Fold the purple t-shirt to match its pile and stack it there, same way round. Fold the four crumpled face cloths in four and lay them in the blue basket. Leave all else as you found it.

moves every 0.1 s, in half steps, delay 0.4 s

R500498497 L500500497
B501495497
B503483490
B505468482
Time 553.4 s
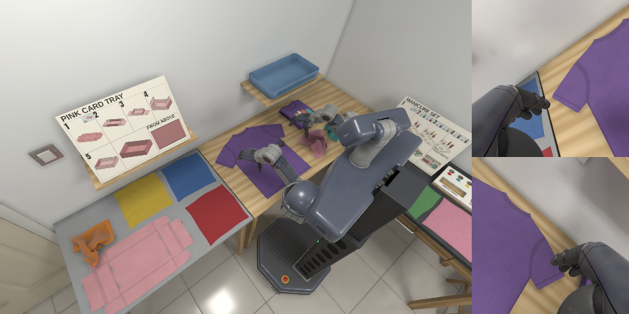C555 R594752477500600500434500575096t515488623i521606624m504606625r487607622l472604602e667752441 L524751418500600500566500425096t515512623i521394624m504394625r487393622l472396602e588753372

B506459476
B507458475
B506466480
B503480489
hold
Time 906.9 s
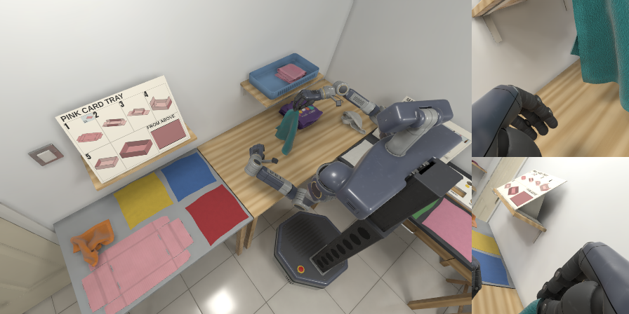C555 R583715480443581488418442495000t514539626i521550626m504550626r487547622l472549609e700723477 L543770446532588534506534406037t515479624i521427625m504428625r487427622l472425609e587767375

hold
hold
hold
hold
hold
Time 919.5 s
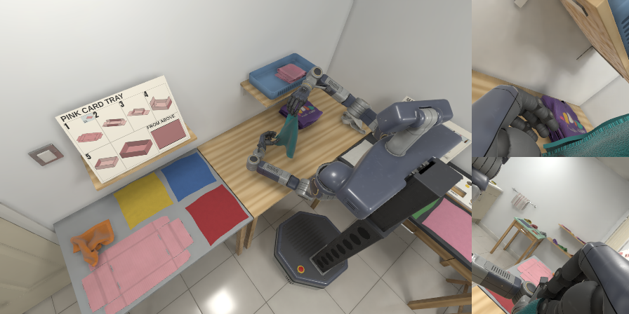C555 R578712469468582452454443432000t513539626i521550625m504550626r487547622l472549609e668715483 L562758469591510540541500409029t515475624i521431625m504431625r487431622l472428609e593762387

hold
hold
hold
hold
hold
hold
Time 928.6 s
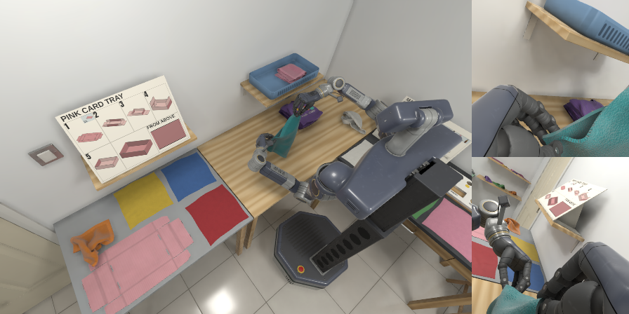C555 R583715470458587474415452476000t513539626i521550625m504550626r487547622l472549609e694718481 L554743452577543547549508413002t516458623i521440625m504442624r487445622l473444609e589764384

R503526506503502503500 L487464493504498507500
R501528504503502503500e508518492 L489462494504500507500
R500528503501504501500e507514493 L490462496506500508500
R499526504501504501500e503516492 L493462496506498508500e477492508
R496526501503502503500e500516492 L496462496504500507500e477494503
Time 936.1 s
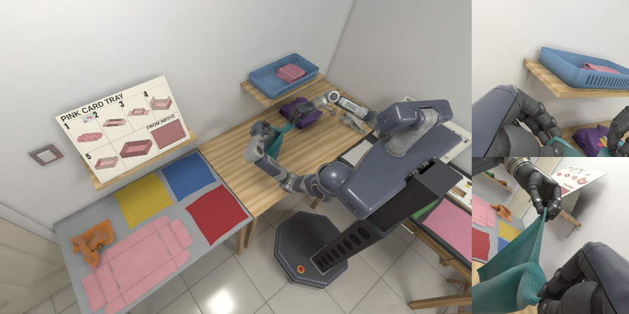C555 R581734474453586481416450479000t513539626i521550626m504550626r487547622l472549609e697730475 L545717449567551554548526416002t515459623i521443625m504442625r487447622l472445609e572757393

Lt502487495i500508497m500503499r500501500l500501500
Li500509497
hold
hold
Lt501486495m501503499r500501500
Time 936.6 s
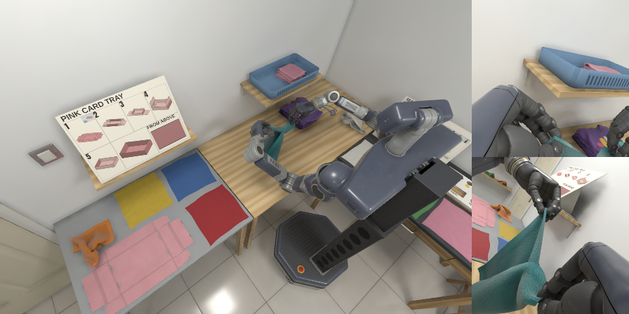C555 R581734474453586481416450479000t513539626i521550626m504550626r487547622l472549609e697730475 L545717449567551554548526416000t515457623i521444625m504444625r487447622l472445609e572757393

hold
Ll500501500
R500502497t503522492i499488495m500495497l500501500 Lm500504498
R496512493t503515495i500494498m500499498r500504500l500504500 Lt501486494
R493522490t502506498i500504501m500502499r500506500l499506500 Li499510497
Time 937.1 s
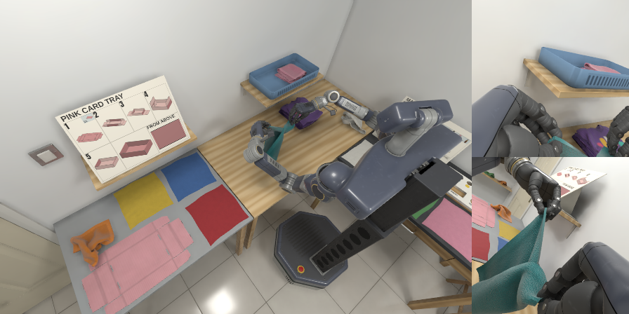C555 R581734474453586481416450479000t513539626i521550626m504550626r487547622l472549609e697730475 L545717449567551554548526416000t516457623i521444625m504444625r487449622l472446609e572757393

R493526490t501493499i500512501m501511500r500512500l500513500
R493526490t502500499i500507501m500504500r500506500l499506500
R493526490t502491499i499511498m501512500r500508499l500509500 Lr500501500
R494522492499502499500t501498499i500503498m500502499r500503500l501503500 L500498497500498503500
R499516496489508494500t500491500i500508499m500509500r500509500l501508500 L501494499497494508500
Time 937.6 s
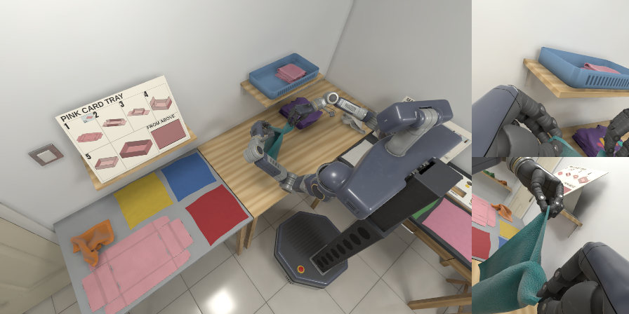C555 R580737473453586481416450479000t513538626i521552626m504552625r487551622l472553609e696732474 L545717449567551554548526416000t515457623i521444626m504444625r487449622l472447609e572757393

R503510500480514492500t499496500i500503500m500502500r500505501l501505500e506496500 L503492500494490514500
R506508503479516490500t499493500i500506500m500506500r500508500l500507500e508492503 L504490501494488517500
R506508503479514490500t500495500i500504500m500504500r500505500l500505500e506494503 L506490503493486518500
R504508501479514490500l500504500 L504490504490484521500
R504508501477514489500t500497500i500503500m500503500r500503500l500503500 L504490504490482524500
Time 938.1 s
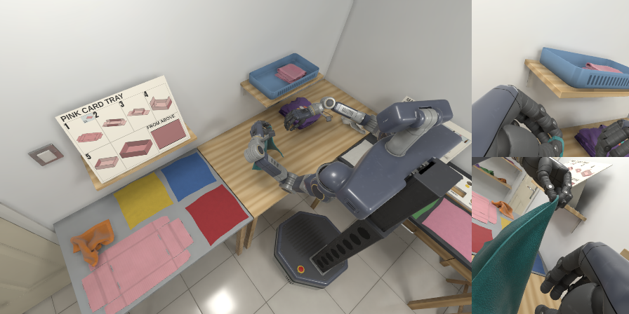C555 R579743471455586478414451486018t515531624i521564625m504564625r487563621l472565609e696734473 L544717449563554555549526417000t515457623i521444626m504444625r487450622l472447609e572757393

R504508501477514489500t500498500 L504490504490482524500
R506510503479516490500t500498500i500502500m500502500r500502500l500502500 L504488504490482524500
R506510503479516490500t500498500 L504488504489480525500
R504508501479514490500t500498500i500502500m500502500r500502500l500502500 L506488506489480528500
R504508501479514490500t500498500l500502500e504492504 L506488506489480528500
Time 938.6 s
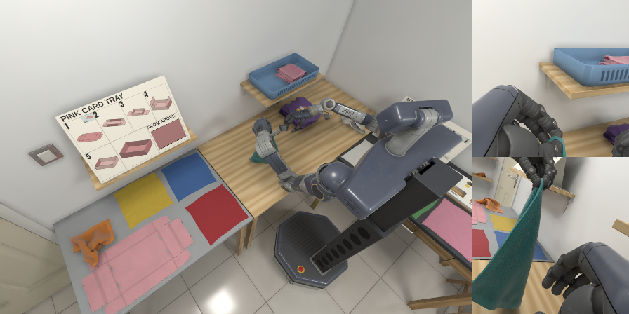C555 R580746472460585465409459507029t515525624i521569625m504569625r487570622l472571609e698733473 L545715451542570558556530423000t515457623i521444626m504444625r487450622l472447609e572756394

R504510501477516492500e506496500 L506488506490480527500
R503512497477518500500e511514486 L504488504490480527500
R501514493479520507500 L504490504489480525500
R500512492479520510500 L504490504490480524500
R500514492479520510500 L506492506492482523500
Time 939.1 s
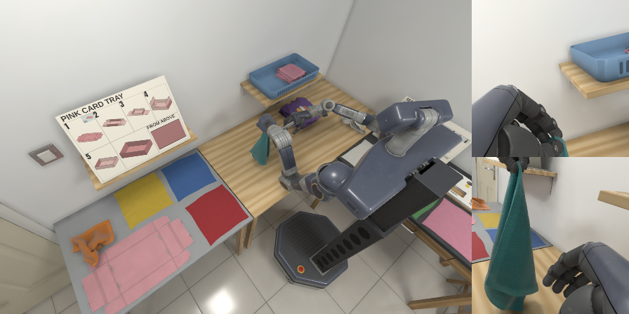C555 R581749473461579452409473530035t515522624i521572625m504572625r487572622l472574609e699732473 L544713453509583554561538431000t515457623i521444626m504444625r487450622l472447609e572754397

R500514492479522510500 L504492504493484521500
R500516492480522508500 L503492503492486520500
R500514492480522508500 L503494503493488516500
R500514492479522510500 L501496504496490513500
R500514492479520510500e509530460
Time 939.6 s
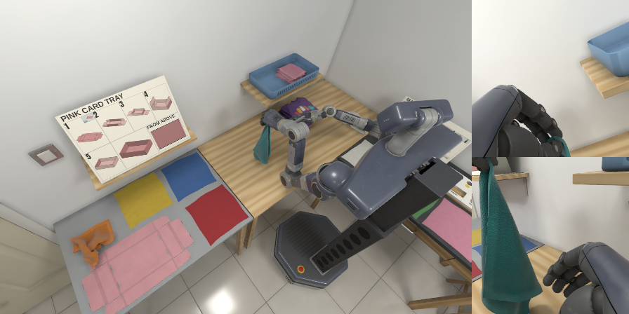C555 R581752471447566447417474550035t515522624i521572625m504572625r487572622l472574609e704742464 L545711454483587547563546438000t515457623i521444626m504444625r487450622l472447609e573753398

R500516492480520508500e507528462
R499516490480522508500e506528458 L499500496500500500500
R499514490479522510500e503530452
R500514492479520510500
R500514489479520510500
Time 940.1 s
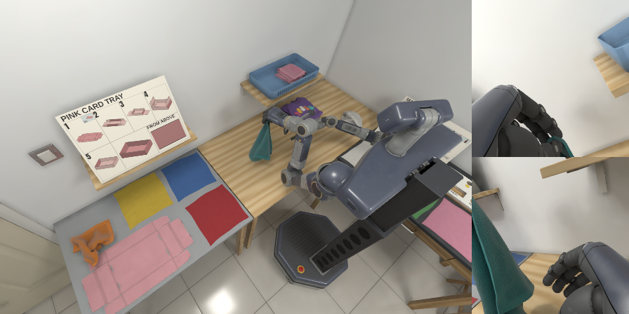C555 R580755470431550448432480571035t515522624i521572625m504572625r487572622l472575609e707751453 L544709455470586541563550441000t515457623i521444626m504444625r487450622l472447609e574753399

R500514489480522508500 L501498499
R499514490480522508500
R499516490479520510500
R499514490483518508500
R500506494490510504500
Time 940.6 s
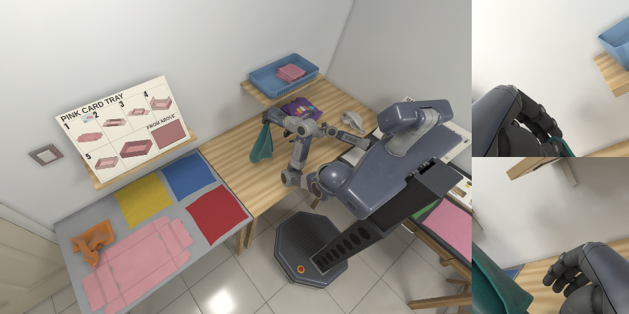C555 R579759468417533455450490586035t515522624i521572625m504572625r487572622l472575609e706760437 L544710455470586541563550441000t515457623i521444626m504444625r487450622l472447609e574753399

hold
hold
hold
hold
hold
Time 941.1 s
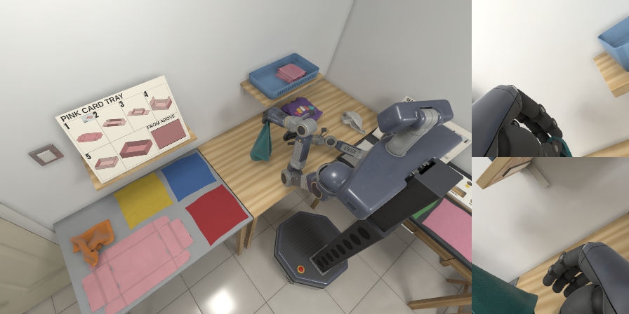C555 R579761466409521464463500593035t515522624i521572625m504572625r487572622l472575609e703764425 L544709455470586541563550441000t515457623i521444626m504444625r487450622l472447609e574753399

hold
hold
hold
hold
hold
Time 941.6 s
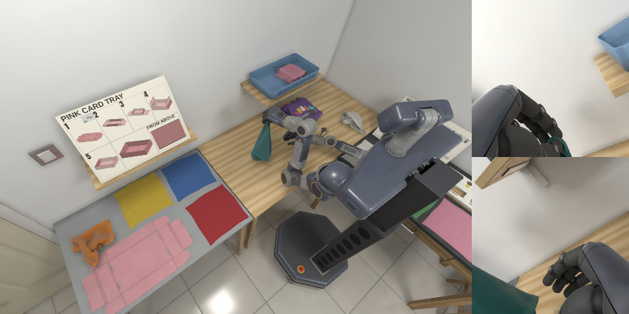C555 R579762466409521464463500593035t515522624i521572625m504572625r487572622l472575609e703764425 L544710455470586541563550441000t515457623i521444626m504444625r487450622l472447609e574753399

hold
hold
hold
hold
hold
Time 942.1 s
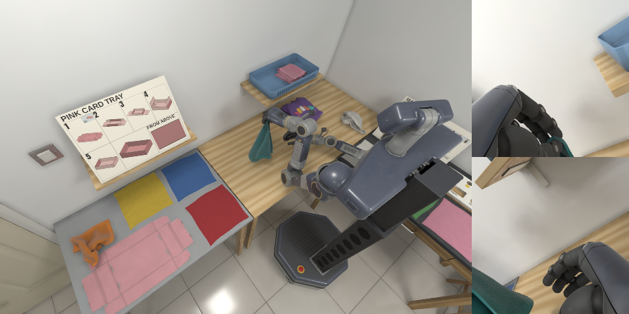C555 R579762466409521464463500593035t515522624i521572625m504572625r487572622l472575609e703764425 L544710455470586541563550441000t515457623i521444626m504444625r487450622l472447609e574753399

hold
hold
hold
hold
hold
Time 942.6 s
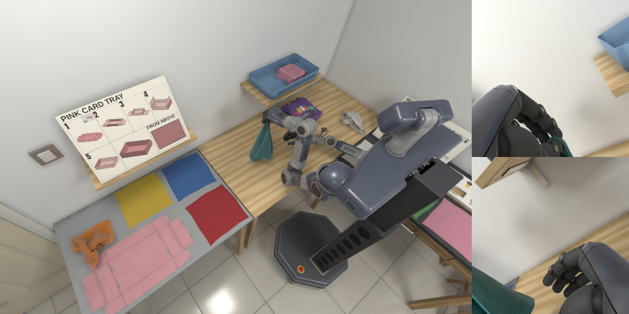C555 R579762466409521464463500593035t515522624i521572625m504572625r487572622l472575609e703764425 L544710455470586541563550441000t515457623i521444626m504444625r487450622l472447609e574753399

hold
hold
hold
hold
hold
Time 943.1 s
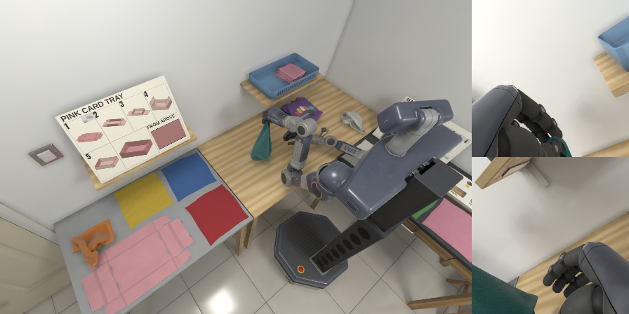C555 R579762466409521464463500593035t515522624i521572625m504572625r487572622l472575609e703764425 L544710455470586541563550441000t515457623i521444626m504444625r487450622l472447609e574753399

hold
hold
hold
hold
hold
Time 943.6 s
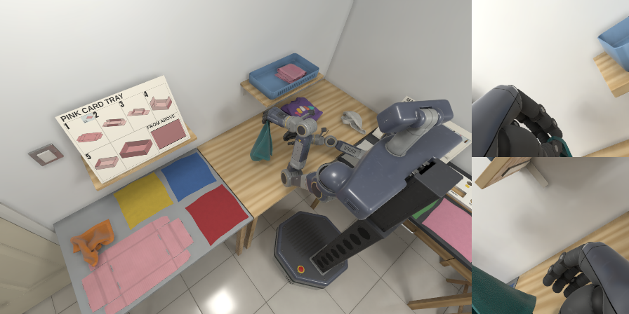C555 R579762466409521464463500593035t515522624i521572625m504572625r487572622l472575609e703764425 L544710455470586541563550441000t515457623i521444626m504444625r487450622l472447609e574753399

hold
hold
hold
hold
hold
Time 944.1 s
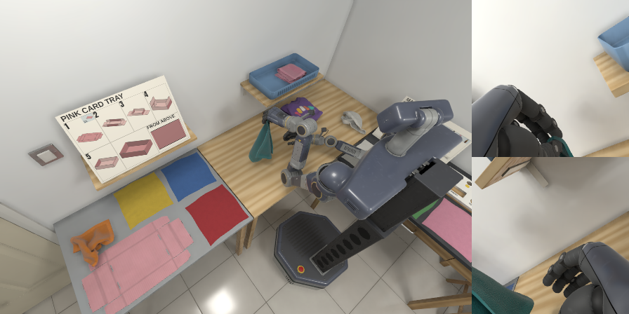C555 R579762466409521464463500593035t515522624i521572625m504572625r487572622l472575609e703764425 L544710455470586541563550441000t515457623i521444626m504444625r487450622l472447609e574753399

hold
hold
hold
hold
hold
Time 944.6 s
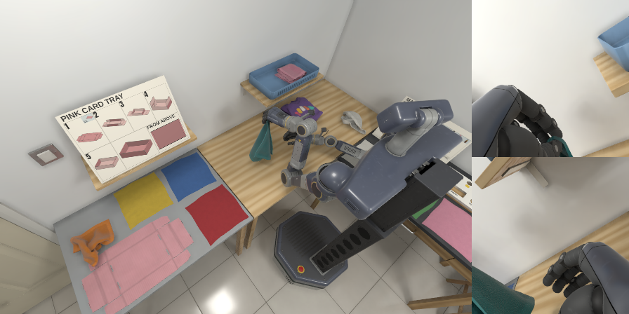C555 R579762466409521464463500593035t515522624i521572625m504572625r487572622l472575609e703764425 L544710455470586541563550441000t515457623i521444626m504444625r487450622l472447609e574753399

hold
hold
hold
hold
hold
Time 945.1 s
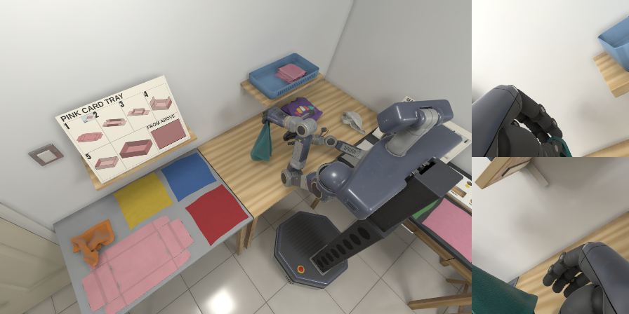C555 R579762466409521464463500593035t515522624i521572625m504572625r487572622l472575609e703764425 L544710455470586541563550441000t515457623i521444626m504444625r487450622l472447609e574753399

hold
hold
hold
hold
hold
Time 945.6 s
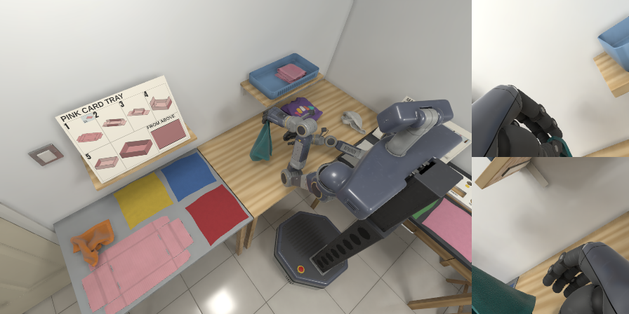C555 R579762466409521464463500593035t515522624i521572625m504572625r487572622l472575609e703764425 L544710455470586541563550441000t515457623i521444626m504444625r487450622l472447609e574753399

hold
hold
hold
hold
R499502490500506500500 L497498497496494504500
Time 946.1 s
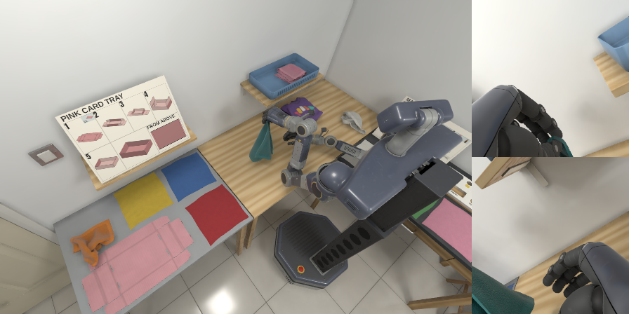C555 R579762466409521464463500593035t515522624i521572625m504572625r487572622l472575609e703764425 L544710455470586541563550441000t515457623i521444626m504444625r487450622l472447609e574753399

R496504484500510500500 L493500496492490506500
R493504482500514500500 L492500494490488507500
R492502483501514501500 L492498494490486510500
R494498489e494502489
R497498494500502500500e508496520
Re514494531 L500500500500498500500
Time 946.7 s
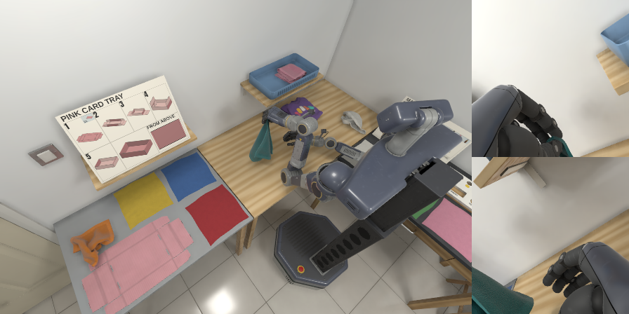C555 R578763464407521470469501595035t515522624i521572625m504572625r487572622l472575609e701766417 L543710455464587534565550442000t515457623i521444626m504444625r487450622l472447609e574752400

Re514492531
Re513492530
Re513492530 L501498496
Re511492528
Re508492525
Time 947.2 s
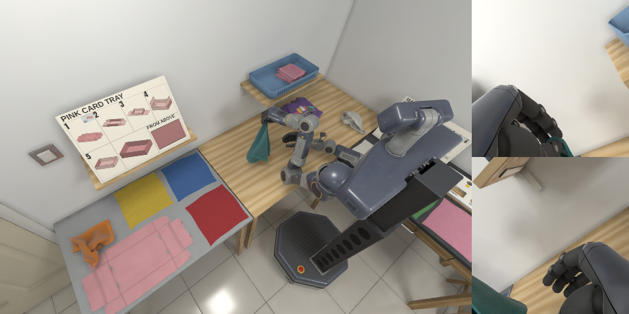C555 R577763463406521474473500596035t515522624i521572625m504572625r487572622l472575609e702765420 L542710455460587530566550444000t515457623i521444626m504444625r487450622l472447609e573751401

Re508490525
Re508490525
Re508490525
Re507490527
Re506488528
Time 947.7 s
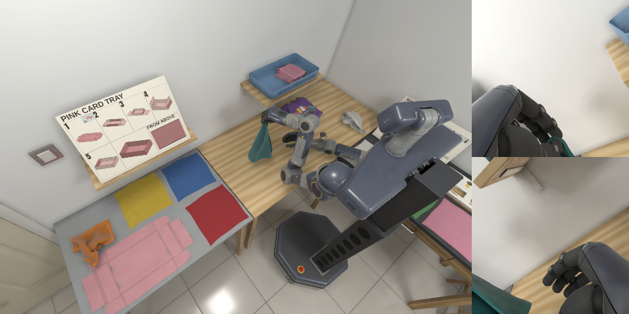C555 R577762463406521473473500596035t515522624i521572625m504572625r487572622l472575609e705763428 L542710454460587530566550444000t515457623i521444626m504444625r487450622l472447609e573751401

Re507488530
Re506486531
Re506484534
R499500493499504501500e501492518 L499498499497498503500
R494502486499512501500e489514477 L493500496492490506500
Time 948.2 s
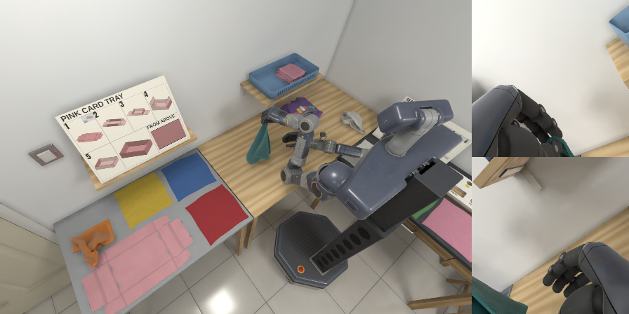C555 R577763464406521474473500596035t515522624i521572625m504572625r487572622l472575609e708760435 L542710454460587530566550444000t515457623i521444626m504444625r487450622l472447609e573751401

R490504476501518501500e476532442 L489500494487482510500
R487504473501520501500 L486500494486480514500
R486504475500520500500l500499500 L484500496486480514500
R486506475500522500500e469520460 L484500496484478513500e510494510
R486508472500522503500e469514477 L486500497484478513500e523496511
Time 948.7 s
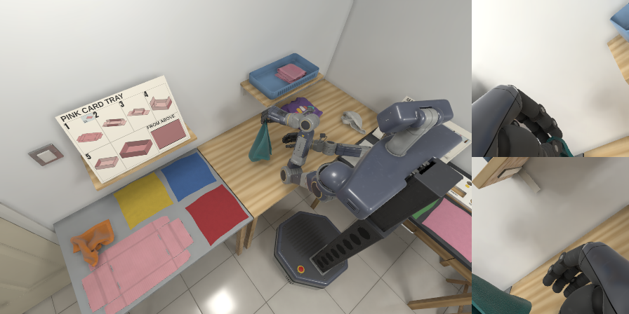C555 R575763461404520481481500598035t515522624i521572625m504572625r487572622l472575609e706761433 L540710454455586522568550446000t515457623i521444626m504444625r487450622l472447609e573750402

R486506472500522503500t500501500e467512487 L486500497484478513500e524498510
R486504475500520500500t500502500m500499500r500499500e465512490 L486500497486480514500e518498507
R487504476500520500500t501507499i500498500m500498500e465510487 L486500497486480514500e511498506
R487506476501520501500t501500500i500499500m500499500e463510480 L486500497486482511500e513498504
R489504477500518503500t500499500e465510473 L487500496487482510500e514498506
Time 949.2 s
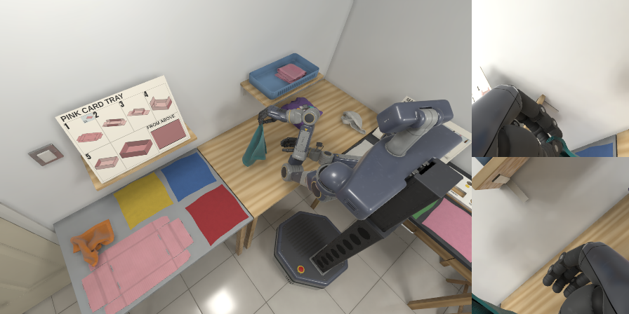C555 R572765456402519499499500600035t515522624i521572625m504572625r487572622l472574609e697766423 L536710453443582502572551452000t515457623i521444626m504444625r487450622l472447609e576749404

R490504482499516501500e469508472 L490502496489484511500
R492504483500514500500 L492500497490488510500
R493502484500510500500 L492500497493490507500
hold
hold
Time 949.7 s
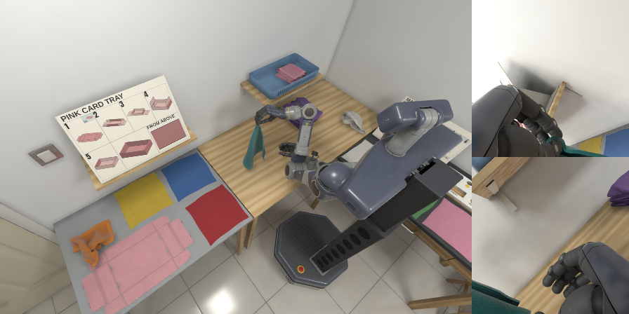C555 R568766451403517517517500599032t515524624i521571625m504571625r487571622l472574609e688769418 L532710451436574480574553458000t515457623i521444626m504444625r487450622l472447609e579748406

hold
hold
hold
hold
hold
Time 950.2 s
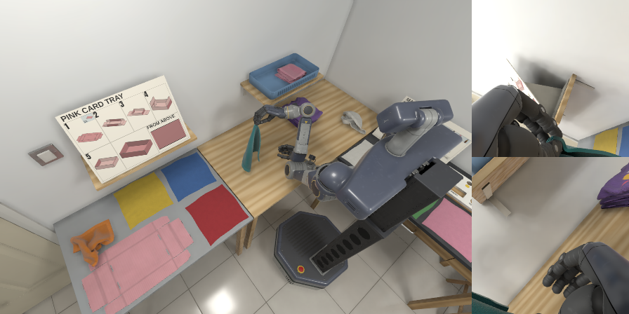C555 R567767449404517523523500597033t515523624i521571625m504571625r487571622l472574609e685769415 L530710451434570474574555460000t515457623i521444626m504444625r487450622l472447609e579748406

hold
hold
hold
hold
hold
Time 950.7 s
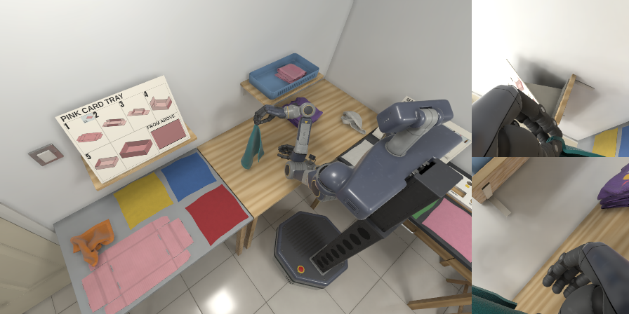C555 R567767449404517523523500597033t515523624i521571625m504571625r487571622l472574609e685769415 L530710451434570474574555460000t515457623i521444626m504444625r487450622l472447609e579748406

hold
hold
hold
hold
hold
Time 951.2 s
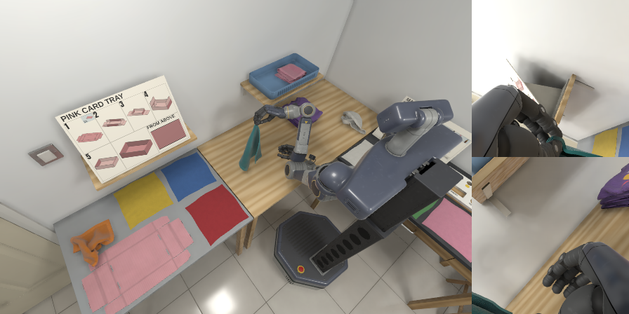C555 R567767449404517523523500597033t515523624i521571625m504571625r487571622l472574609e685769415 L530710451434570474574555460000t515457623i521444626m504444625r487450622l472447609e579748406

hold
hold
hold
hold
hold
